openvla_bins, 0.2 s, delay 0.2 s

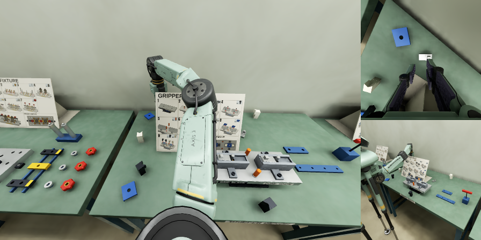R -122 -94 756, 0 75 66, 83 -37 42, 26. Base. Head 1 41. Camera 538, 0 -76 -65

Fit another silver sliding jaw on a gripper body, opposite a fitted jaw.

129 134 139 128 128 128 56 128 128 128 128 128
